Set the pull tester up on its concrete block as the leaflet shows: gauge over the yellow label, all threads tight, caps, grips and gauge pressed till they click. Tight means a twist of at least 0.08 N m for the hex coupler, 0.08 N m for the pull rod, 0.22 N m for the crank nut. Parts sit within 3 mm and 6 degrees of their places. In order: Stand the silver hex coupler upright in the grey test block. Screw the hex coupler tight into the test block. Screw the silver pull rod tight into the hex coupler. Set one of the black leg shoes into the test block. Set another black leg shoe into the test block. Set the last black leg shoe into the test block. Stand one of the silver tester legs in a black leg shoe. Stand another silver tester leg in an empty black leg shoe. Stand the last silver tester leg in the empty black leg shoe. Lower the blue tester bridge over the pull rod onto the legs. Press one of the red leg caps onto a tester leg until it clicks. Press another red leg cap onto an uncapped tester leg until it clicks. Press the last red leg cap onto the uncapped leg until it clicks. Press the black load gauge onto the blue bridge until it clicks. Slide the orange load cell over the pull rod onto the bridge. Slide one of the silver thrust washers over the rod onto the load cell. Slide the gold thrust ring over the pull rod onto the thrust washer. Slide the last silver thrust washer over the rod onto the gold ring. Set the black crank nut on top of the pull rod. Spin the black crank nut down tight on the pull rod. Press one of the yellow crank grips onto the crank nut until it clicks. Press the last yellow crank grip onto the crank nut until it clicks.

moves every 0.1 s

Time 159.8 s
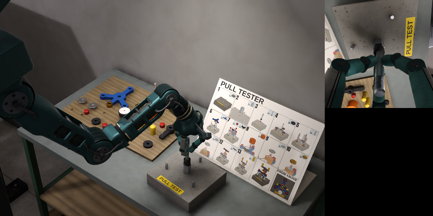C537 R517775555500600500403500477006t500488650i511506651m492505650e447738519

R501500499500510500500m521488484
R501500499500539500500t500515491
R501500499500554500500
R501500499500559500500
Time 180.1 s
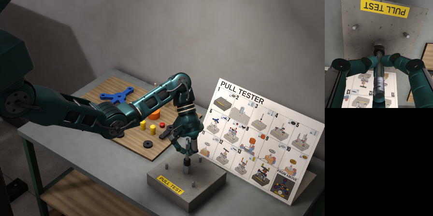C537 R517776555500600500463500593005t500489649i510506650m492505650e458722531

R500499500499513500500t500499500i499500500m500500501
R500499500500506500500i501500500m499500500
R500500500500503500500
R500500500500492500500
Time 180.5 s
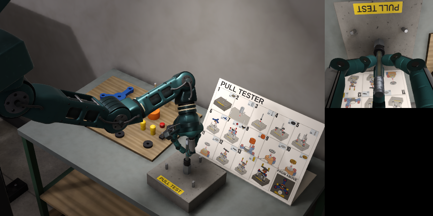C537 R517776555501600500476500597009t500487650i512507651m490506651e460719533

R500500500500477500500
R500500500500462500500
R499500500500453500500i498499499
R499500500500449500500
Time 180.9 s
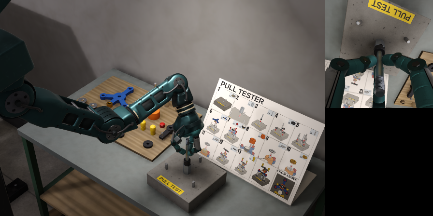C537 R518776555500600500441500581010t500487650i513507651m490506650e454728529

R500500499500448500500m502499499
R500500499500453499500t500502499i497499499
R500500499500460499500t500497502i500500501m499501501
R500500499500470499500t500509496i486492492m514492492
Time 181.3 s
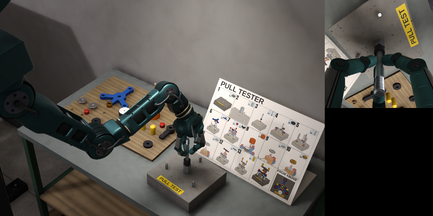C537 R517775555500600500401500517010t500487650i512507651m489506651e448736522

R500501499500480500500t500520488i473484479m527484479
R500501499500488500500t500526482i466480469m534481469
R501500499500494500500i467481470
R500500500500499500500
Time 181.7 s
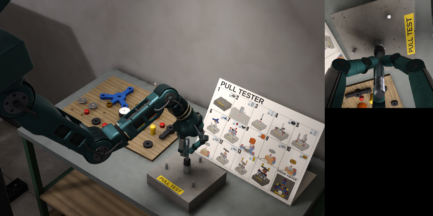C537 R517776555500600500400500496005t500490649i510506650m491505650e447738519

R500499500500504500500t500523484
R500499500500508500500
R500499499500511500500
R500499499500518500500
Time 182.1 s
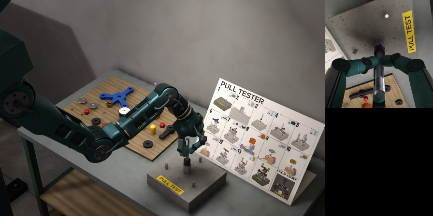C537 R517776555500600500400500505005t500490649i510506650m491505650e447737520

R500499500500527500500
R500500500500536500500
R500500500500544500500
R500499500500548500500
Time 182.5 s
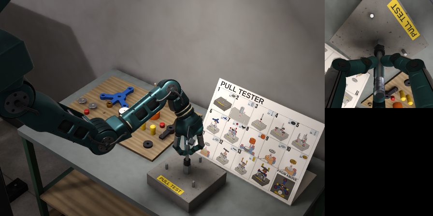C537 R517776555500600501415500552005t500490649i510506650m491505650e450732525

R500499500500549500500
R500499500500544500500
R500499500500538500500t500521486i470483475m530483474
R500499500500527500500t500510494i485492490m515492490
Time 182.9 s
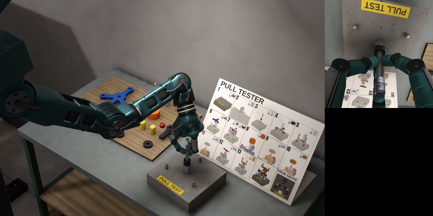C537 R518776554500600500463500593005t500490649i511506650m492505650e458722531

R499499500500514500500t500499500i499500500m500500501
R500499500500506500500t500499500i501500500m499500500
R500500500500504500500
R500500500500503500500i499499499
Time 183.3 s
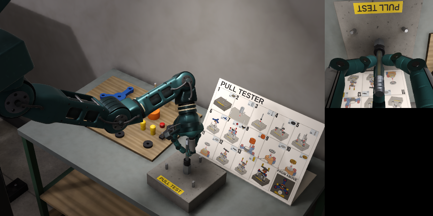C537 R518776555501600500476500597009t500487650i513507651m490506651e460719532

hold
R499500500i498499499
Rt500502499
Ri497498499m502499499
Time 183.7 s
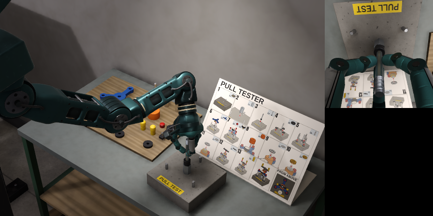C537 R517776555501600500478500597009t500487650i512507651m490506650e460719533

R500500500
R500500500500490500500
R500500500500475500500t500503499
R500500500500462500500i497498498m503498498
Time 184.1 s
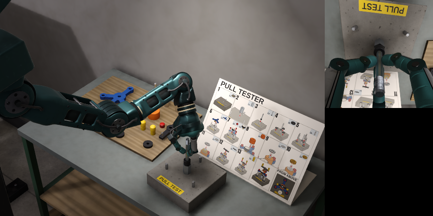C537 R518776555500600500455500590009t500488650i512507651m490506650e458722531

R500500500499453500500
R499500500499449500500t500503498i496498498
R499500500500448500500
R500500499500453499500
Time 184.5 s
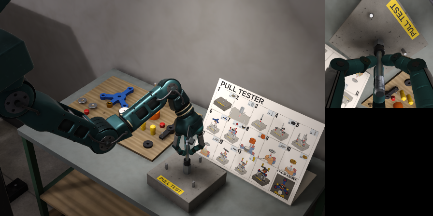C537 R517776555500600500407500538008t500488649i512507651m490506650e450733525

R500500499500459499500t500497502i499500500m499500501
R500500499500470500500t500508497i485492492m513492492
R500500499500480500500t500519489i473484479m527485479
R501500499500488500500t500526482i466481469m533481469
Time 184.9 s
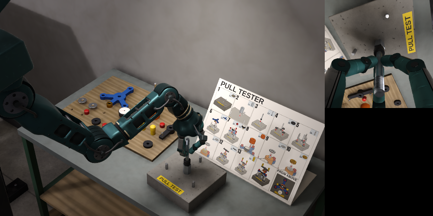C537 R517776555500600500400500499006t500489649i510506650m491505650e447737520

R501500499500494500500t500524483i467481470
R500499499501499500500m532482471
R500499499501504500500
R500499499500508500500
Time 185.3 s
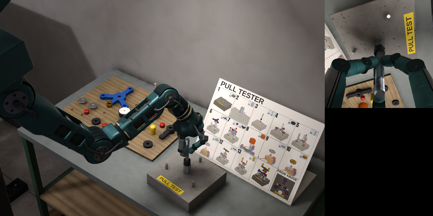C537 R517776555500600500400500498005t500490649i510506650m491505649e447738519

R500499500500511500500
R500499500500518500500
R500499499500527500500
R500499499500536500500
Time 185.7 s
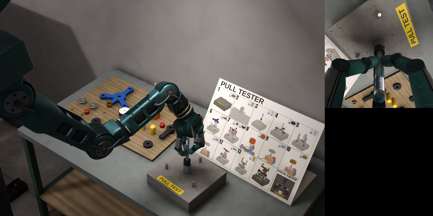C537 R517776555500600500403500523005t500490649i510506650m492505649e448736522

R500499499500544500500
R500500500500548500500
R500500500500549500500
R499499499500545500500
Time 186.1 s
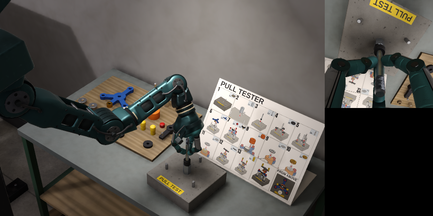C537 R518776555501600501444500583004t500489649i511506650m493504649e454727529

R499499499499539500500t500521486i469482473m527485476
R499499499499527500500t500510494i484491490m514492491
R498499498500514501500t500501500i499500500m499501500
R498499498501507501500t500499500i500500499m498501501
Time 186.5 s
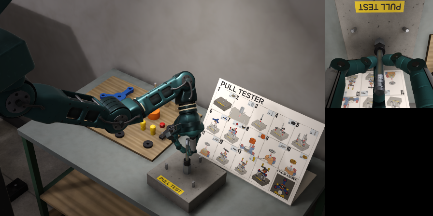C537 R518776555501600500473501596006t500489649i512507651m493504649e459720533

R498500499500505500500i500500499
R498500500500503500500
R499501500
Ri499499500m502499498
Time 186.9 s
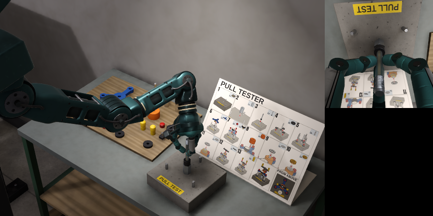C537 R518776555501600500478500598010t500487649i513508650m490506650e460719533

hold
R499500500t500501499
R499493500500495500500
R500484500500489500500m503498498
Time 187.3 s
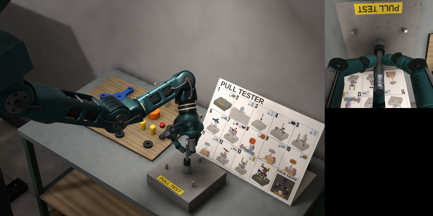C537 R517775554500600500475500597010t500487649i513507651m490506650e460719533

R500474500500484500500
R499467500500480500500i498499499m504498498
R498464501500476500500
R498465504500475500500t500500499i499499499m503498498
